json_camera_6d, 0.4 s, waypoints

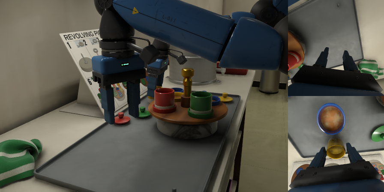R 39 -21 969, -11 93 35, -36 29 -89, 65. L -46 37 553, 3 95 31, -83 20 -52, 47. Base. Camera 324, -3 -95 -30
{"right": {"position": [0.039, -0.021, 0.969], "rotation": [0.928, 0.218, -0.301, -0.356, 0.292, -0.888], "gripper": 0.065}, "left": {"position": [-0.046, 0.037, 0.553], "rotation": [0.556, 0.237, -0.797, -0.830, 0.196, -0.522], "gripper": 0.047}, "base": [0.000, 0.000, 0.000]}

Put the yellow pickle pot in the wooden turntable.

{"right": {"position": [0.040, -0.021, 0.969], "rotation": [0.928, 0.219, -0.300, -0.356, 0.292, -0.888], "gripper": 0.042}, "left": {"position": [-0.046, 0.037, 0.553], "rotation": [0.556, 0.237, -0.797, -0.830, 0.196, -0.522], "gripper": 0.047}, "base": [0.000, 0.000, 0.000]}
